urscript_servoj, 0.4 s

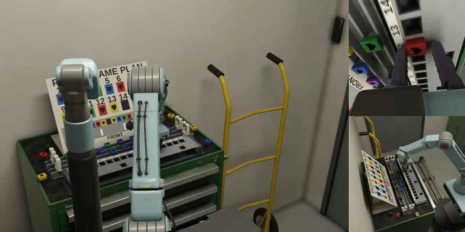R joints 27 33 -4 94 -14 62 41, 526 -267 60, 0 0 -100, -100 0 0, 33. Torso joints 544. Base. Camera -705 373 886, 77 -45 -46, -50 -87 1
servoj([0.4762, 0.5762, -0.0639, 1.6347, -0.2496, 1.0853, 0.7228])
rq_move(139)
set_torso([0.544])
set_base([0.000, 0.000, 0.0000])

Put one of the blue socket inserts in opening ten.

servoj([0.4480, 0.5883, -0.0678, 1.5522, -0.2760, 1.1711, 0.7230])
